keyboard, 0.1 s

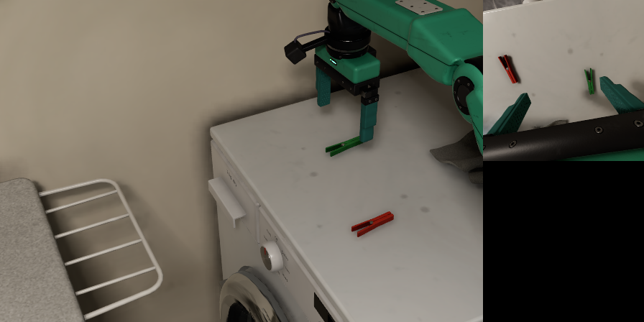R 133 715 1049, 0 100 0, -48 0 88, 110. Camera 1687, -3 61 79, 100 4 0

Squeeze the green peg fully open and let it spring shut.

esc
